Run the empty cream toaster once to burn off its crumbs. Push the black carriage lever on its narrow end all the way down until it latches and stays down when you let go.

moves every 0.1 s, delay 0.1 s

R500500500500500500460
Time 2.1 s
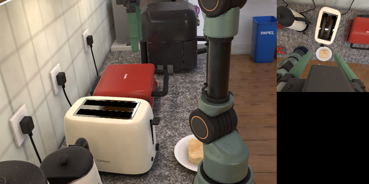C528 R495571449500600500510500599080

R502508500500500500460
R506521499500501500460
R510535499500502500460
R512546498500503500460
R512552498500503500500
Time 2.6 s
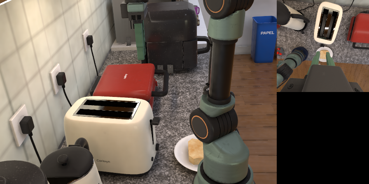C528 R498582448500600500512500599006

R512554499500503500500
R510554499500503500500
R508554499501503500500
R506547499501503500500
R504536499500502500500
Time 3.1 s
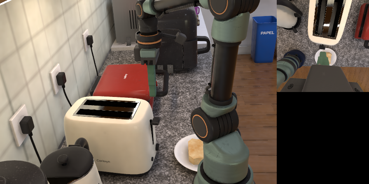C528 R504614448500600500519500598000

R502521500500501500500
R501509500
hold
hold
R500501500
R500513499500503500500
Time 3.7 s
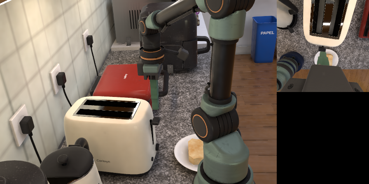C528 R504619447500600500519500598000

R500526497500505500500
R500528498500504500500
R500526499
R500526500
R500528500
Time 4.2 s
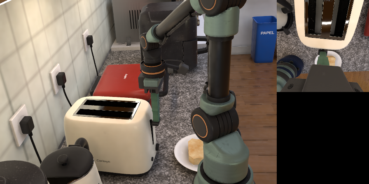C528 R504632447500600500524500597000

R500528500
R500526500
R500522500
R500517500
R500511500
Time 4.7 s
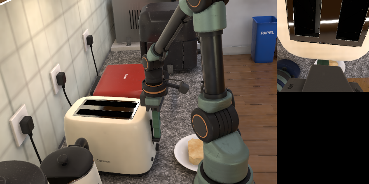C528 R504645447500600500524500597000

R500507501
hold
hold
R500489500
R500475500500500500540
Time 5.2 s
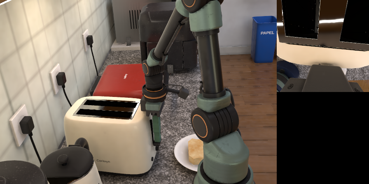C528 R504647447500600500524500597000

R500461500500500500540
R501453500500500500540
R502449499500500500540
R504449498500500500540
R509450497
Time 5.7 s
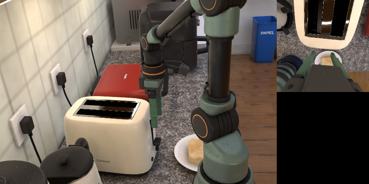C528 R505624446500600500524500597076

R513453496
R514463495
R514475495
R509488497
hold
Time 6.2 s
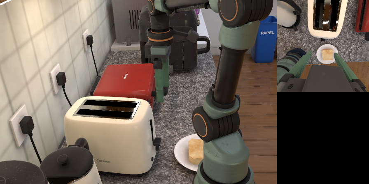C528 R511606445500600501524500597080

hold
R500500500
hold
hold
hold
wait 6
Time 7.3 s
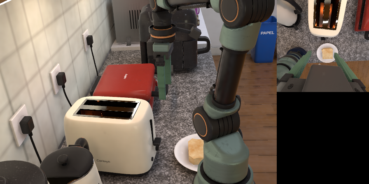C528 R511605445500600500524500597080

hold
hold
hold
hold
hold
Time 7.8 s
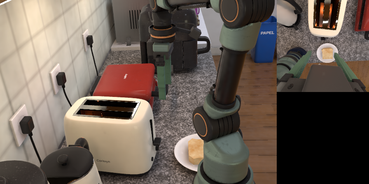C528 R511605445500600500524500597080

done
